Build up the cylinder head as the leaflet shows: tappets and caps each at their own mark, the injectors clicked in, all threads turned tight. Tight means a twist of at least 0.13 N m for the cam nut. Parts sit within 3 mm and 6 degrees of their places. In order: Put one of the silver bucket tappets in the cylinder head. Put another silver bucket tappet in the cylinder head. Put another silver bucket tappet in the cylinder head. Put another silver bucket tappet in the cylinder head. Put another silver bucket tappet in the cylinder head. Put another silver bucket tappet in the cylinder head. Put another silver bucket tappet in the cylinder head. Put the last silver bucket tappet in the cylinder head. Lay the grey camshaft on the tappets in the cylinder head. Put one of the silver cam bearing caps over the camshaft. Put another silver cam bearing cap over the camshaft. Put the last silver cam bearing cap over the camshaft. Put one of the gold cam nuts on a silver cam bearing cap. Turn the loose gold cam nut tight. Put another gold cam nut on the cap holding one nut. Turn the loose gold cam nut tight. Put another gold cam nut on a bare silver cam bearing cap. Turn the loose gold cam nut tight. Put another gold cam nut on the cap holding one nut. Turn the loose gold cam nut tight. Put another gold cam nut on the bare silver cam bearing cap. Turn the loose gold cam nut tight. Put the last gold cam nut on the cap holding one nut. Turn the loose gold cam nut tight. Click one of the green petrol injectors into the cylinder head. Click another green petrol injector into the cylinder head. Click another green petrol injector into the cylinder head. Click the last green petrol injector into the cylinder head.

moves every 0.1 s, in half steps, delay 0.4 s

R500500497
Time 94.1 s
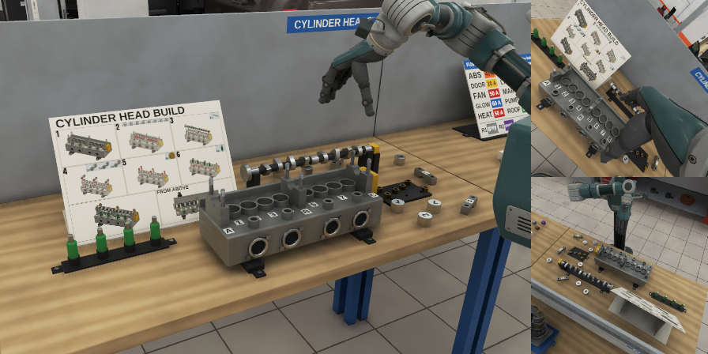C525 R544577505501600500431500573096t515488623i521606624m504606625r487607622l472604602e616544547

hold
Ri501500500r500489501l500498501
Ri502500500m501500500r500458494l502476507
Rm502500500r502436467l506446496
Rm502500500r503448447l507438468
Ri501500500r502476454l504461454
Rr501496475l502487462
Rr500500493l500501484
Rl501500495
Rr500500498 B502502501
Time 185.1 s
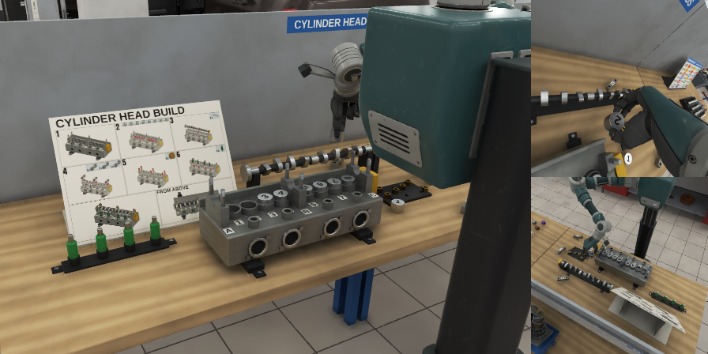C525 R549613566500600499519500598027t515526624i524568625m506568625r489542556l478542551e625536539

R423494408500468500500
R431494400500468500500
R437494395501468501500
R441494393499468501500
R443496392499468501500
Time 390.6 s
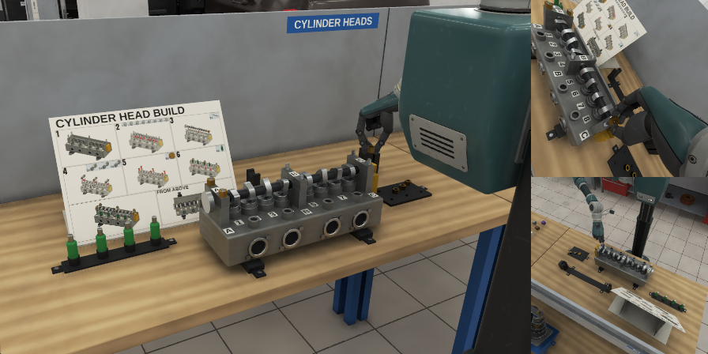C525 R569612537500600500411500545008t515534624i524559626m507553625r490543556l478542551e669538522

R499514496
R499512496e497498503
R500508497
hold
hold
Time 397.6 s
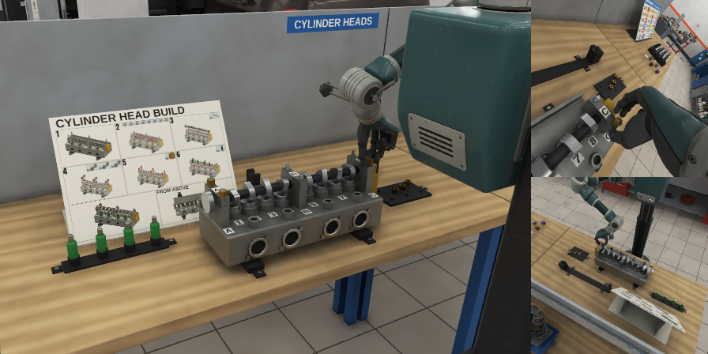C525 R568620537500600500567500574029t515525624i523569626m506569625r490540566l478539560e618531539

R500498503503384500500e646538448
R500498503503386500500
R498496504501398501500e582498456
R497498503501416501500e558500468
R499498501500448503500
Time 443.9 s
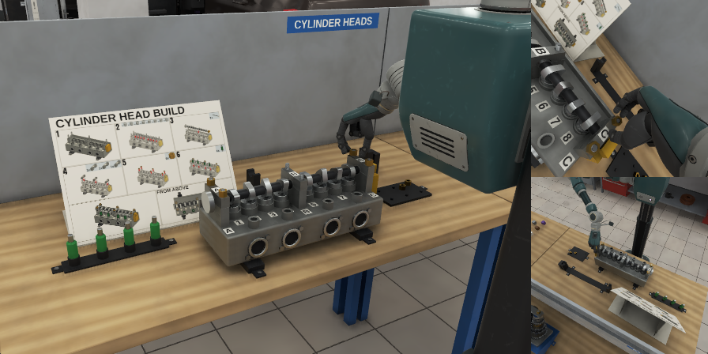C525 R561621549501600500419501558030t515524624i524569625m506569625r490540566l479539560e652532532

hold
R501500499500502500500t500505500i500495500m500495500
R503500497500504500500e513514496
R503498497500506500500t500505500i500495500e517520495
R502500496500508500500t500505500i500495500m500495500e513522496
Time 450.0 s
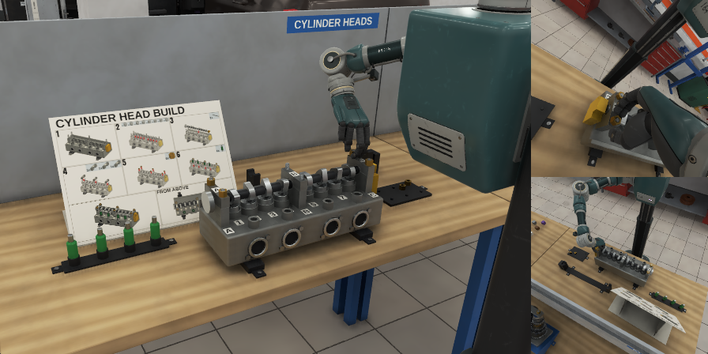C525 R560620550499600500544500410030t515524624i524569625m506570625r490541565l478540558e616545539

R499498496501382499500
R500498494501384499500
R502500496503384500500
R502498496503384500500
R503498497501382499500
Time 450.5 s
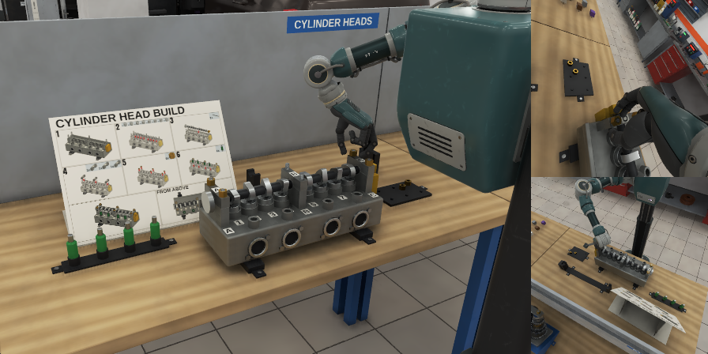C525 R560620550499600500600501492030t515524624i524569625m506570625r490540566l478539560e607539539

R500498497501382499500e558462498
R500498497501384499500e585484497
R500498497501384501500e611510493
R501498499501384501500e628526485
R503498500501384501500e632526475
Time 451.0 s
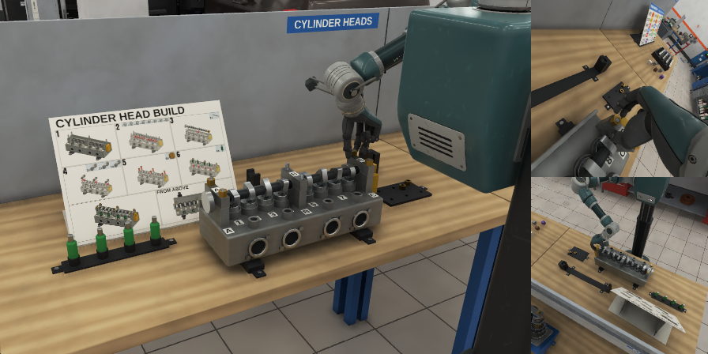C525 R561620550500600500567500574030t515524624i524569625m506570625r490540566l478539560e615531539

R501498501503384500500e620528467
R500498503503386500500
R499500501501396501500e563496474
R497496503500414503500
R499496501500450503500
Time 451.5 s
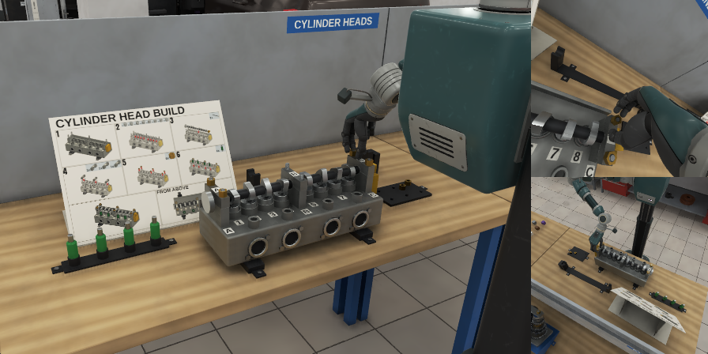C525 R561620549501600499462501593030t515524624i524569625m506570625r490540566l478539560e641532536

R497496503501480501500
hold
hold
hold
hold
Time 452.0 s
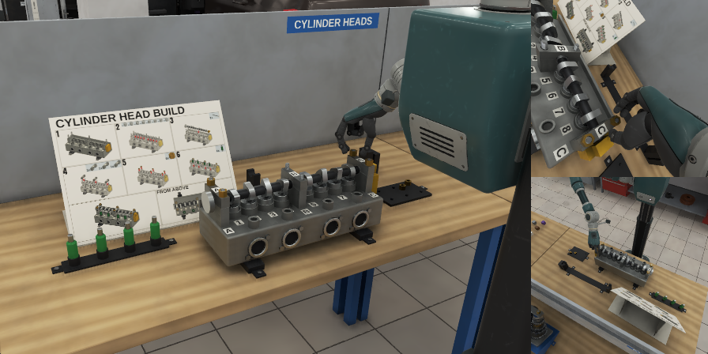C525 R561620550500600500411500546030t515524624i524569625m506570625r490540566l478539560e654529531

hold
R500500497
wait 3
R497500497500502500500t500504500i500496500m501496500e507510499
R496500496500506500500e507518499
R499500496500506500500t500504500i500496500e509522497
R499498496500506500500t500504500i500496500m500496500
R502498496500510500500i500496500m500496500
R499500496500516500500t500504500i500496500m500496500
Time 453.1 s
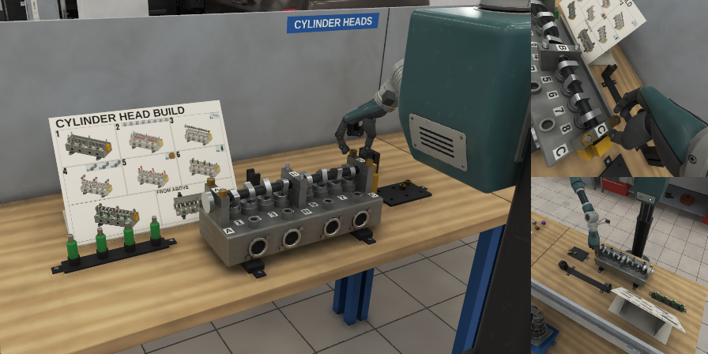C525 R561620550500600500411500546029t515525624i524569625m506569625r490540566l478539560e654530531

R499500496500530500500t500503500i500496500m500496500
R499500496500548500500t500504500i500501500m500496500
R500500494500576500500t500504500m500496500
R499500496500598500500t500502500m500496500
R496500496500610500500t500502499i500497499m500499499e424524530
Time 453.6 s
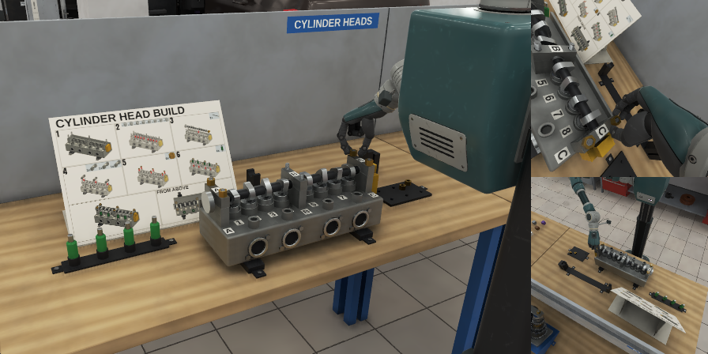C525 R561621550500600500415500553017t515531624i524563625m507562625r490540566l478539560e655534531

R495500494500612500500t502507498i499494499m499497498r500500498l501501498e404512532
R495500494500614500500t503512496i499492498m499496497r500500497e397514528
R496500496500614500500l501501497e400524519
R496498496499614499500t503512496m500496498r500500497
R496500496499612499500m500496499r500500497l501500498e413518507
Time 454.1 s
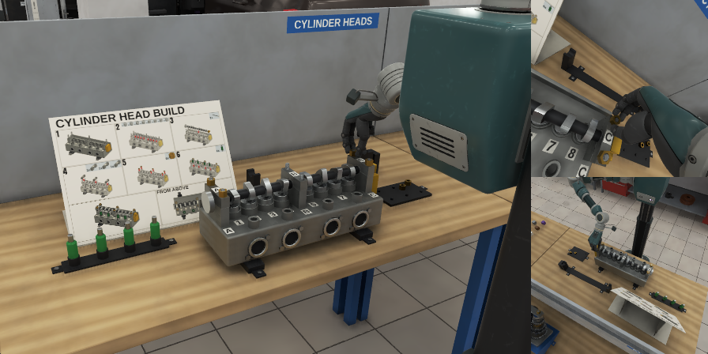C525 R562621550500600500467500594013t514533624i524563625m507559625r490540566l478539560e647541534

R494500497497612500500l500500498e411486504
R496500498497612500500r500500497l500500498
R496498498497614500500e425454499
R497500500497614500500t504511497i499494498r500501497l500501498e435456498
R496498501500614500500e456472497
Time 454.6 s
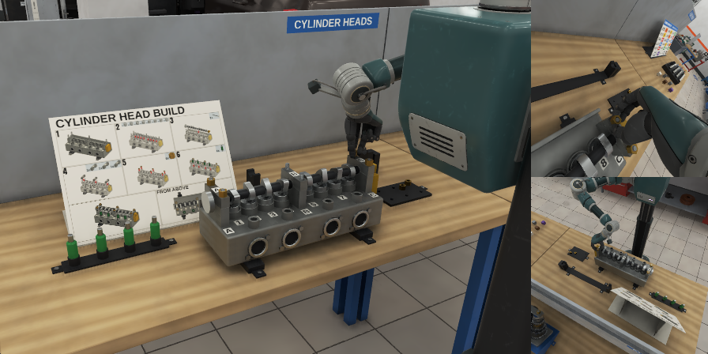C525 R561621549500600500552500585010t514535624i524561625m506558624r490540562l479540556e623546539

R497498500499614501500
R499498501499614501500i499493498r500501498l500501498
R500498503497614503500
R500498500497614503500
R499498499499614501500r500501499e545516502
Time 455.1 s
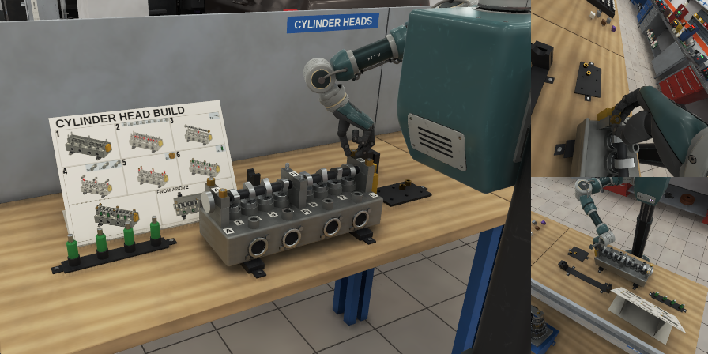C525 R560621549500600501600500495009t514535624i524561625m506558624r490541558l478541553e607539539

R499496496499614501500
R496496496499614501500t508511497i497497499r500502499
R500498500500614503500
R503498500500612503500
R501496499500612503500t503509497m500497499
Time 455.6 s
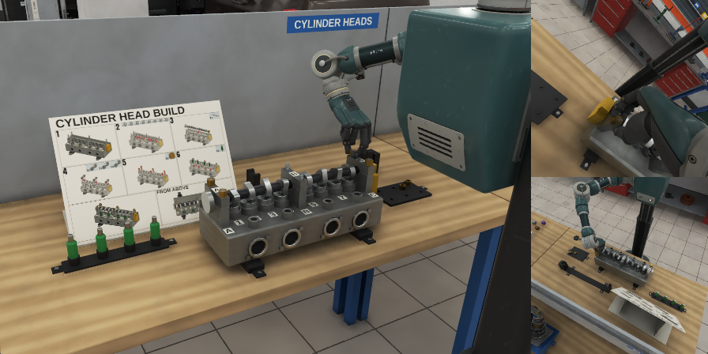C525 R561621551501600500552500414009t511535624i526558624m506560625r490542556l478542551e613545539

R501496499499612501500t503511496i498493498
R501496499499614501500m500496498
R501496499501612501500t502511496
R502496496501600501500
R500496497501582501500
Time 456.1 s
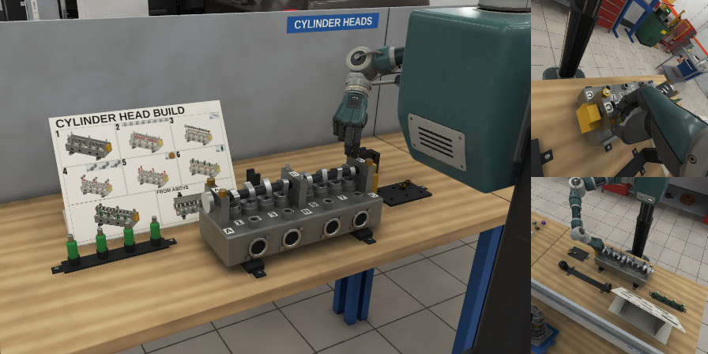C525 R561621550500600500458500409009t516535624i524561625m506558625r490543556l478542551e634546538

R499496496500550503500
hold
Rt502506498i499494498m500498499
hold
Rt501507498
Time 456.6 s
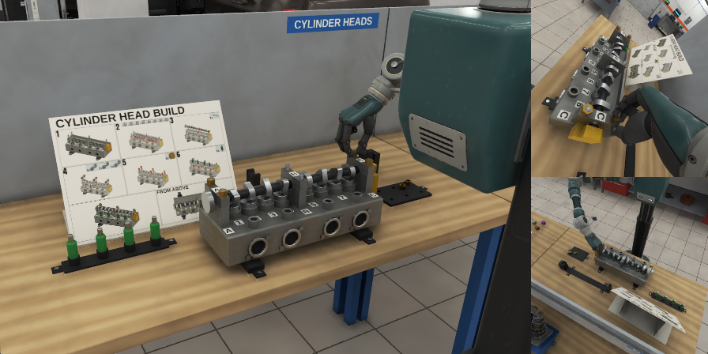C525 R561621550501600500403501475009t515535624i523561625m506558625r490543556l478542551e654542531

hold
hold
R500494497
hold
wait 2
Rt500504499i500497499m500499500
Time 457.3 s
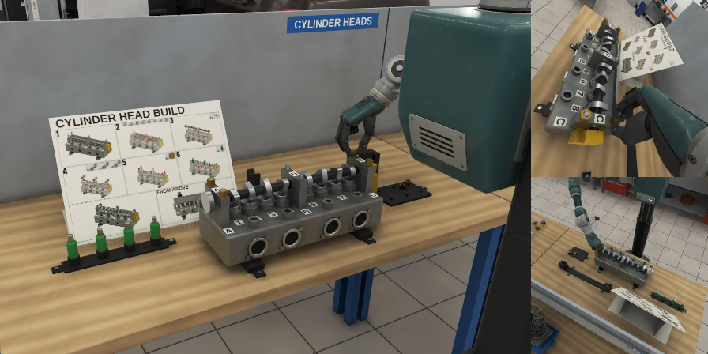C525 R561621550500600500401500484010t515534624i523561625m506558625r490543556l478542551e655541531

R499498496500498500500t500499500i500499500m500499500
R499498496500496500500i500501500m500501500
R499502496501492499500t500498500i500502500m500502500
R499502496501482499500t500498500i500503500m500503500
R499502496500470500500t500497500i500503500m500504500
R499500499500448500500t500493500i500506500m500509500r500498504l501498502
R499500499501426499500l501497503
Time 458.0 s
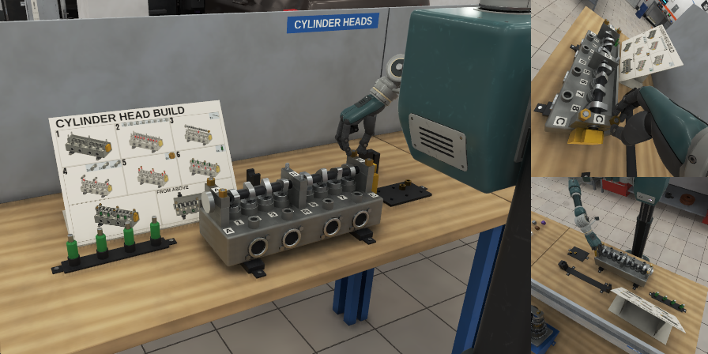C525 R561620550499600500402499482012t515533624i524562626m506559625r490543556l478542551e655541531

R496498498501404499500t500495500r500498507l501498505
R496500496501390499500r500500504
R496500496501384499500r500500504e392508527
R496500496501382499500l500500502
R497498497501382499500r499500502
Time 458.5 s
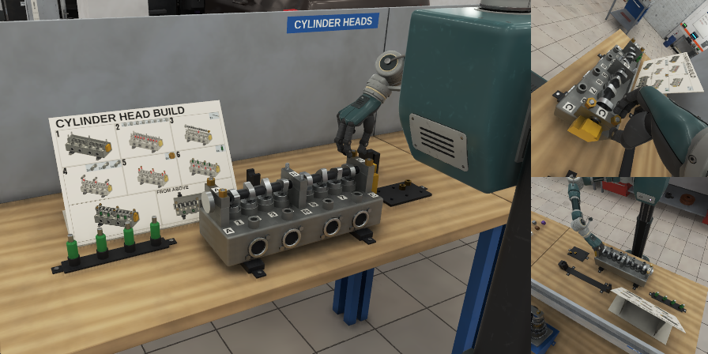C525 R561621550500600500418500443027t515526624i524569626m506568625r490541559l479539553e650545533

R502500496501382499500r499500502l500500502
R507502496503382497500i501496499l500500502
R513502499504382496500r500499501
R517502501504380496500i503495499
R521502508504380496500r500499501e456474497
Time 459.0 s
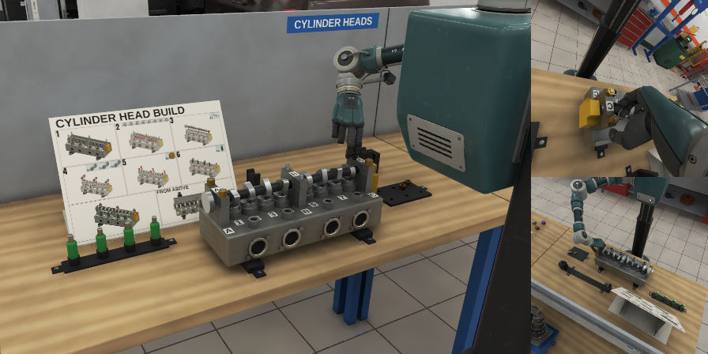C525 R559621550499600500505500400031t515525624i522572626m506569625r490541564l479539558e625547539

R522502512506380497500i505497500
R506500500504380499500i502500500
R497500494504380499500i501501501m500501501
R496500493501382499500i499502500
R499500493501384499500m500502501
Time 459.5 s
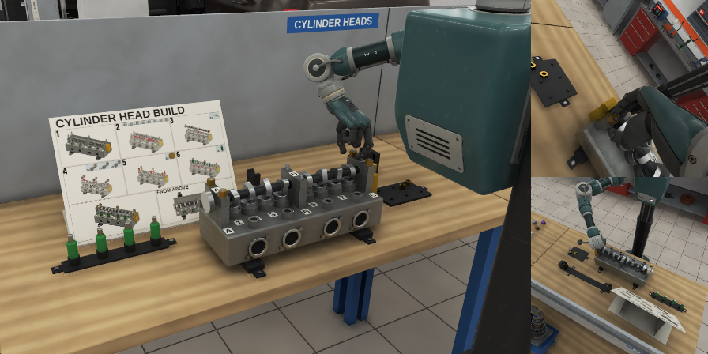C525 R560621549499600499587500451028t515525624i523567625m506569625r490540566l478539559e609544539

R502498496501384499500e534460501
R503498497503384500500
R503498497503382500500
R502500496500382500500e588482497
R500498497500384500500e599494492
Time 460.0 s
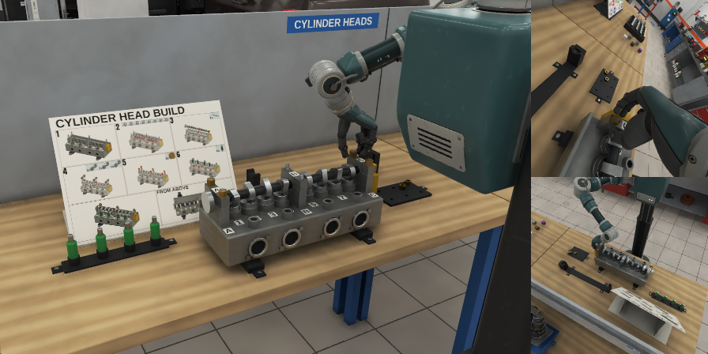C525 R560621549500600500586500550029t515525624i524569625m506569625r490540566l478539559e610536539

R500498500503384500500e621512486
R500496500503384500500e635536475
R504498502503384500500m500499500e634542465
R507498504501386501500t494500500
R503498503501396501500e563492474
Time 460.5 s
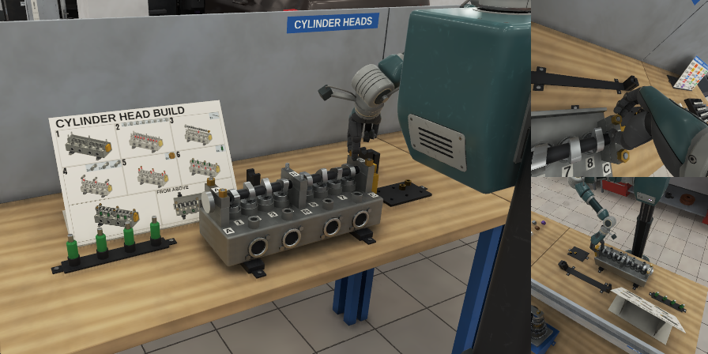C525 R561621549500600499512501599030t515525624i523569625m506570625r490540566l478539559e627529538

R497498503501414501500
R494498503501448501500
Rt501500500
hold
hold
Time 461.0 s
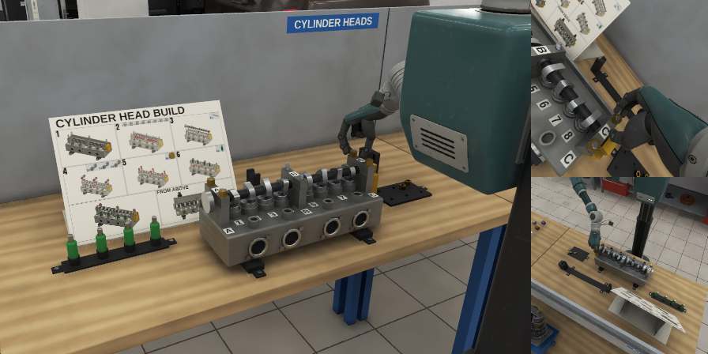C525 R562621549501600500419501559030t514524624i523569625m506569625r490540566l478539559e653533531

hold
hold
R499502499
hold
hold
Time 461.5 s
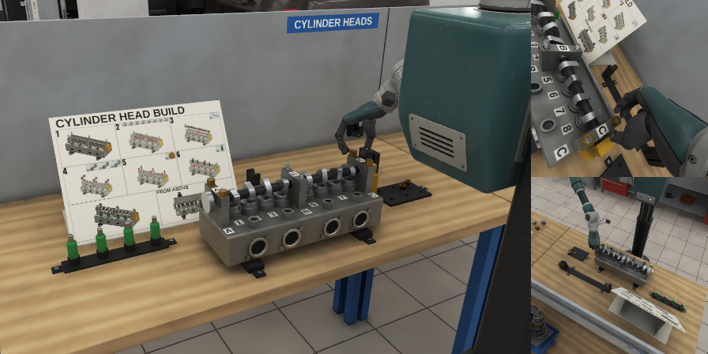C525 R561621550500600500411500545030t515524624i523569625m506569625r490540566l478539559e654530531

hold
R500500497500502500500t500504500i500496500m500495500e509512497
R499500499500504500500e509520497
R500500497500506500500t500504500m500495500
R499498496501506501500t500504500i500496500m500495500
R499500496500510500500m500495500
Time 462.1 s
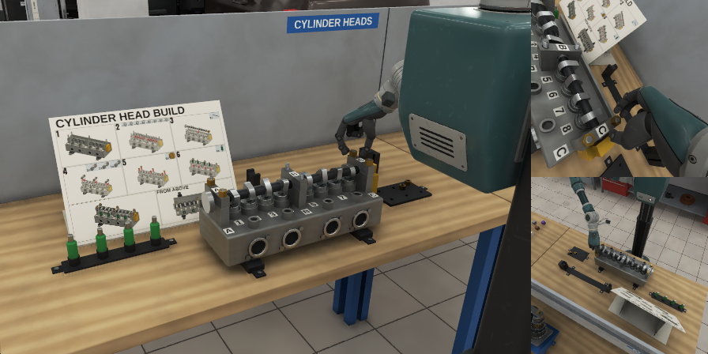C525 R561621550500600500411500546030t515524624i523569625m506569625r490540566l478539559e654530531

R499498496500514500500t500501500i500496500m500495500
R499500496500530500500t501499500i500496500m500495500
R497500494500550500500i500501500m500495500
R499500493499578501500t502499500m500494500
R496500493499598501500m500494500
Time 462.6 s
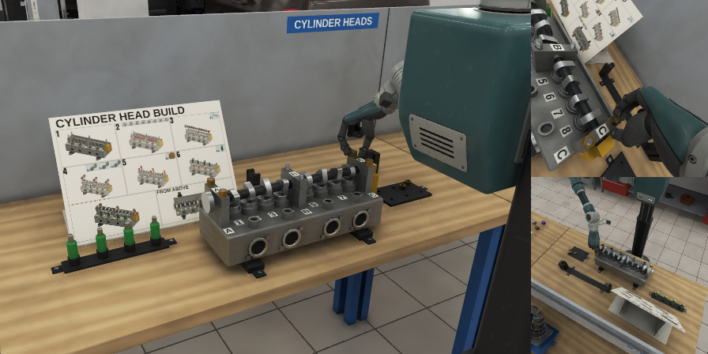C525 R561621550500600500414500550018t514529624i523564625m506561626r490540566l478539559e655534531

R495500491499610501500t505508499i500495499m500497498r500500499e421524530
R490498490500614500500t507516496i499490498m500495496r500500497l501501498e400514533
R489498488500614500500t511522494i498487497m499493495e394520527
R488498490499614501500t512517495r500500497l501501497e400528519
R490502493497612500500t508513496i499490497m500495498r500500497
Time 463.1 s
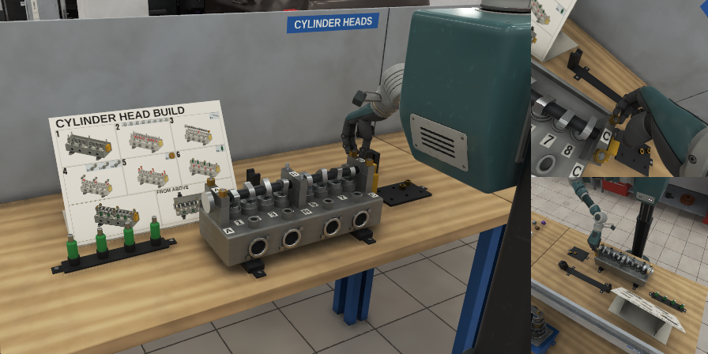C525 R562621551500600500458500591014t507529623i524564625m506553626r490540566l478539559e651541533

R490502495497612500500t509512496m500495498l501500498e411520507
R489502497497612500500t509513496i499489496m500495498r500500497l500500498e409484505
R487502498499614499500m500494498l500500498e412454503
R489500500499614499500i497489496r500501497l500500498e422452499
R489500502500614500500t508513496m500493497r500501497l500501498e442468497
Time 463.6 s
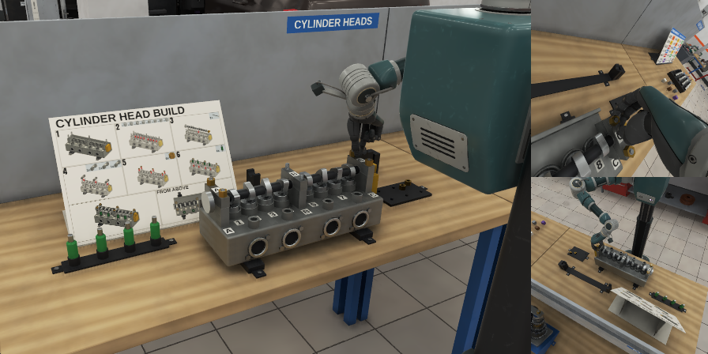C525 R562621549500600500552500586000t508540621i524560625m506549623r490540562l479540556e628546539

R491502505500614503500t508514495i497488496m499492496l500501498e468494497
R493502507500614503500i498487496r500501498l500501498e490516498
R496500507499614501500
R497500508499614501500
R498502507499614501500m499492496r500501499l500501499
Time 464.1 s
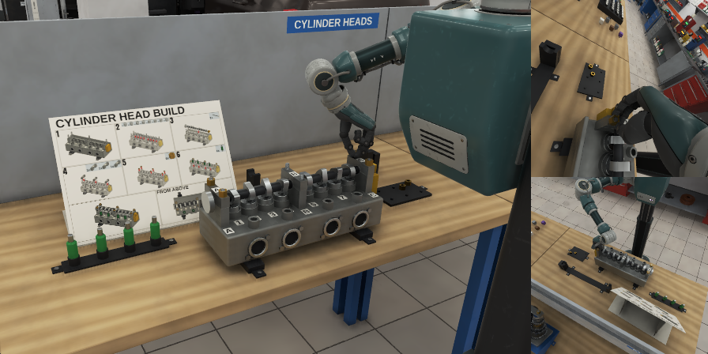C525 R561621548501600500600499505000t509541621i524560625m507549624r490541558l478541553e608539539

R500500506500614503500
R503500503500616503500
R504500499499618501500t508515495i492484495m500492496r500501500
R506500495497618503500t507514495
R505500490497618503500m500490495
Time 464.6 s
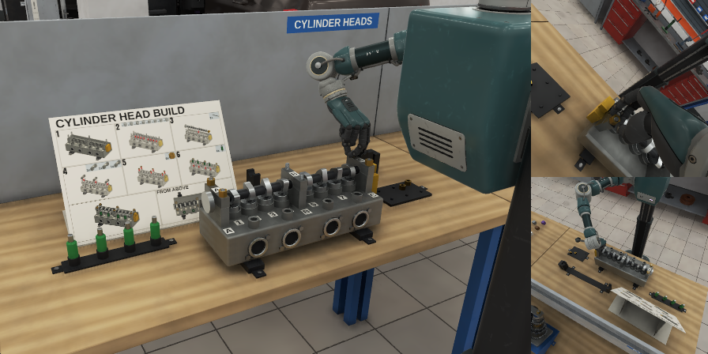C525 R559621550500600500561500421000t509541621i529561626m506550624r490542556l478542551e610545539

R503502483497620503500t506511496m500486493
R503502483499620501500
R501504483496618501500
R496504481494616500500i491488496m499484492
R492504483494604500500
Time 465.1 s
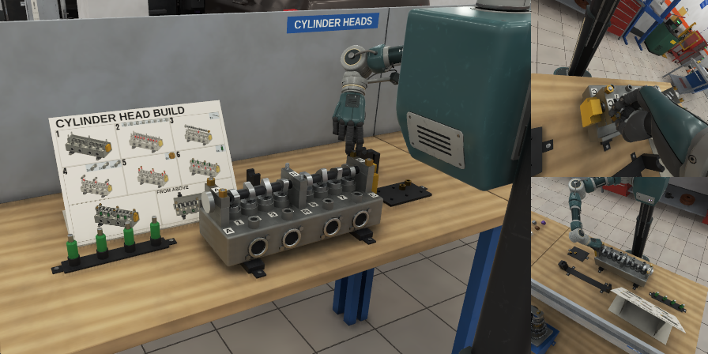C525 R561621553500600501469501405000t511546620i531557626m506553627r490543556l478542551e629547539

R488504484494586500500
R485504487496554498500t506502500i493494498m500483493l501499501
Rt505496502i494499499m500485494r500500501
Rt505494503i495501500m501486494r500499503l501499503
hold
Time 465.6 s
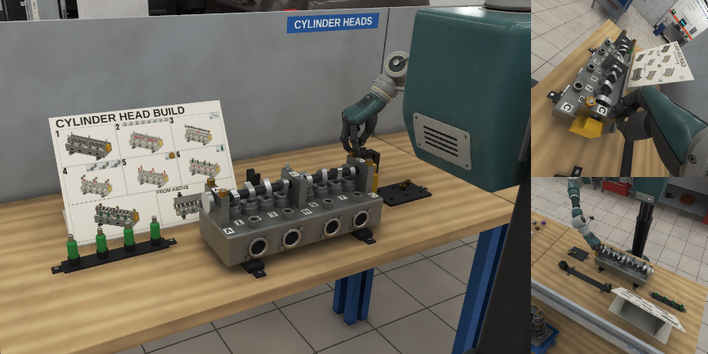C525 R564620551499600502405500468000t511549620i529552625m505558629r490543556l478542551e653544532

Rt503501500r500499503l501499503
Rt502500500i497503501m502489495
R480504496499498501500t501493501i499509501m503497496r500498503
Rt501485502i499517502m502508497r500498504l500500502
R482504498499496501500t501483502i499520502m502513498
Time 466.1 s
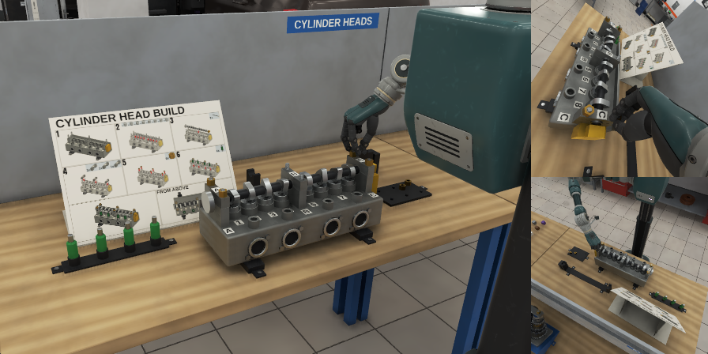C525 R564620550501600501401501484000t514543622i526549624m503557629r490542559l479541553e656542530

R479502498499488501500i499523503m503513497l500500502
R475502499500476503500i499525503m504512498r500500502l500500502
R472500499501458501500i498526504m505511499
R470500498501434501500i497528504m506511500l500500502
R469500493501412501500i495528505m507510501r500501501
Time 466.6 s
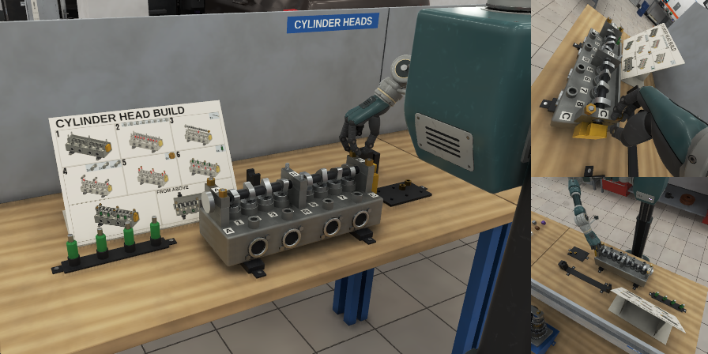C525 R564621550501600500402501482014t515528624i525553622m502562625r490540564l479540556e656542530

R468502489501396501500i494528504m508510501l500499501
R468504480501388501500i492527504
R471504472499386501500i490525502m509511502e396510523
R483504473500386500500i488516500m508510503e398502516
R502498496503388500500i499489500m500497501
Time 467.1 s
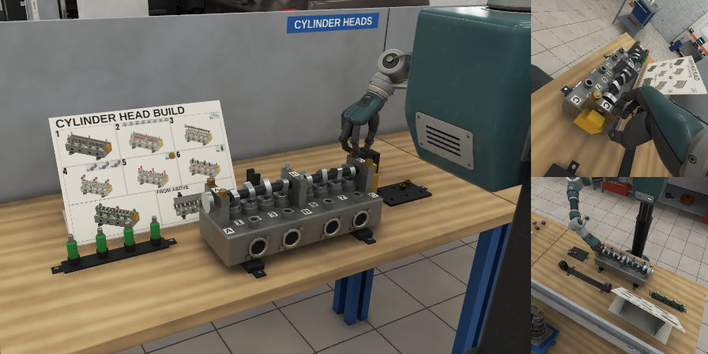C525 R565621553501600500422501437026t515524625i527564623m502567623r490540566l479540559e649546533

R510500502501388501500i502482499m498493500
R507500502501390501500i503483499m497493500
R503500500503390497500i503487499
R510500505504388496500i505485499m499498500
R518500511504386496500i507483498e452464498
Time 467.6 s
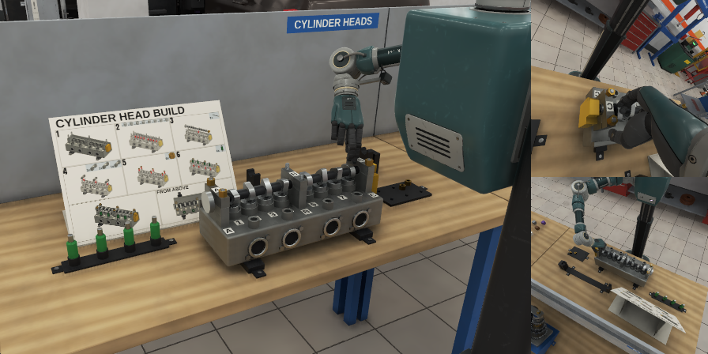C525 R559621549500600500510500400040t515524625i521584627m509574625r490540566l478539559e623548539

R525504518506384497500i508484498e466450499
R515506510503384500500e477456499
R502502496503386500500i502500500e492468500
R496500490504394499500i500505501
R496502490503408500500i499506501m501503502
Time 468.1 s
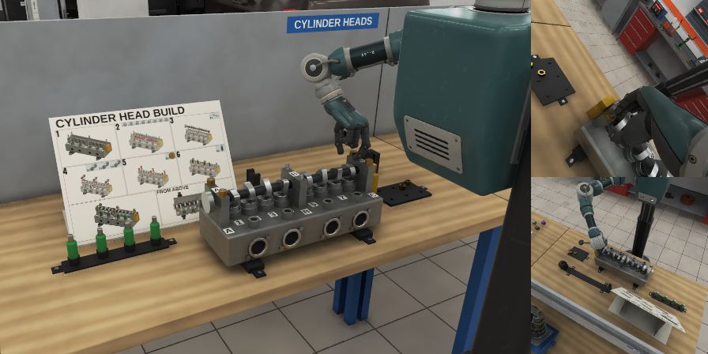C525 R559621549500600500586500450028t515524625i523566625m506569625r490540566l478539559e608544539

R497500494501434499500i499505501m501501500
R500498497500468500500
hold
hold
hold
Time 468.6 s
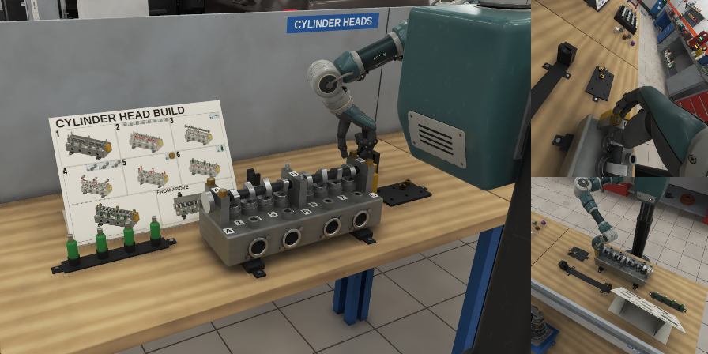C525 R561621549500600500593500536029t515524625i524567625m506570626r490540566l478539559e608535539

R500498497t500504500i499497500m500497500
R501498499501504499500t500506500i499495500m500495500
R501500499501506499500t500506500i500494500
R500500497500508500500t500505500i500495500m500495500
R499500496500510500500t500505500i500495500m500495500
R499498496500514500500t500505500i500494500m500495500
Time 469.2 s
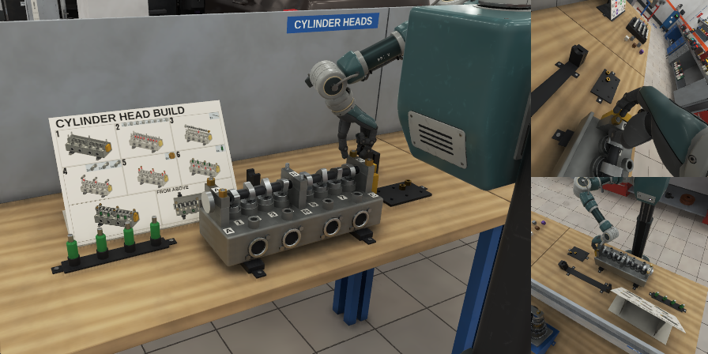C525 R560621549500600500590500543030t515525625i524569625m507570625r490540566l478539559e609534539

R499500496500530500500t500505500i500494500m500495500
R499500499500550500500t500506498i499497499m499497499
R497502497499574501500t501509497i499497498m499496498r500500498l501500499
R497502497499594501500t503514496i499495498m499491497r500500497l501500498
R496502496499604501500t506515496m499488496l500500497
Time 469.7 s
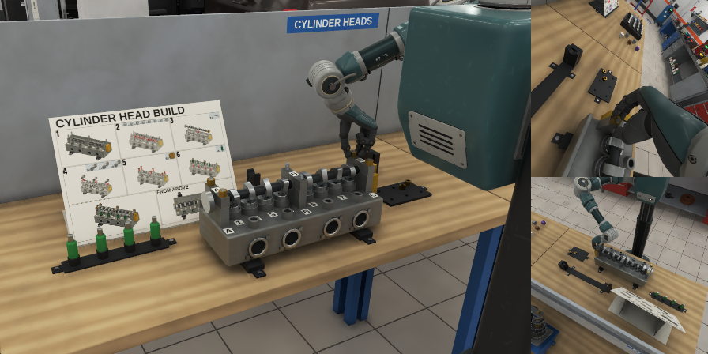C525 R561621550500600500593500536014t515533625i524561626m507562626r490540566l478539559e608535539

R497502494499606501500t505516496i499494499r500500497
R496504490499608501500t502516495i499495499l500501498
R493504487497608503500t503517495r499501498
R486502485498608504500t500513495i500498499m496483494r499501498l500501499e540516501
R481502485500608506500t500510496i500497498m496484494l500500499
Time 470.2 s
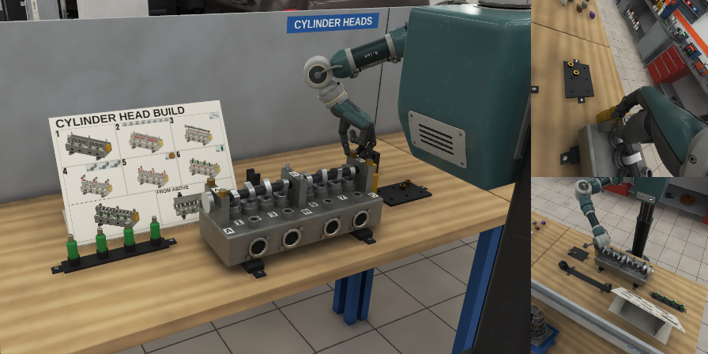C525 R561621551501600501596500472013t514533625i523556625m508568628r491540563l479539557e607540539

R475502485500608506500t501509496l500500499
R469500488498608507500t501509496i499495498m495485494r500501499
R465500492500598508500t501510496i499494498m494486494r500501499l501500499
R476502498501582504500t500502499i499498499m497493497r500501497l501501498
R487502504501550504500t495512494i498493497m498488495
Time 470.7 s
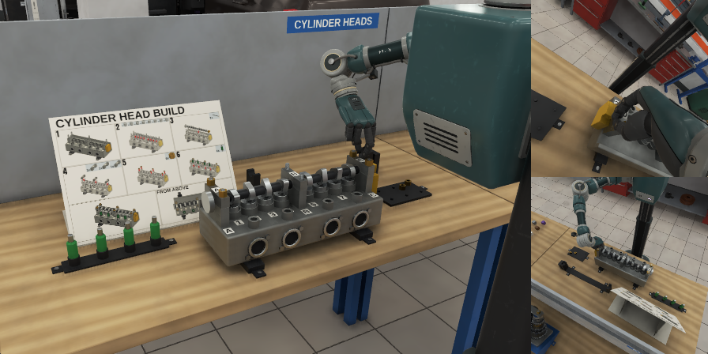C525 R565621552503600501537500407000t516545622i523554624m511565627r490541560l478540555e616544539

R491500503501522504500t493515493i498492497m499488495l500501498
Rt493516493i498490496m499488495
hold
R491500505t493515493
R493500507501510501500t493513494i498489496m500489495
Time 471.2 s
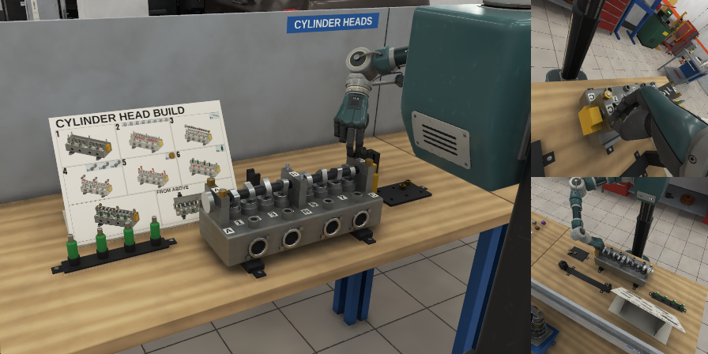C525 R562621549502600499467500406000t526544622i524555624m506559625r490542558l479541553e631546538

R494500505501526501500t493514493r500501499
R496500507501546501500t493514493i497488495m500488494
R497500506501564501500t492515493i497487495m499487494l500500499
R498500507501570501500
R498500510504566502500i497488495e559482484
